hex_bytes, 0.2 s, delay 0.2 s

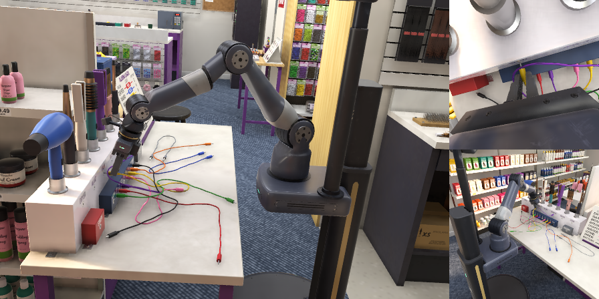R -311 542 1207, -34 94 -1, -1 0 100, 11. Base. Camera 661, 2 35 94, 100 -7 0

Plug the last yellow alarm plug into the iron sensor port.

800800800800800800FFF800800800
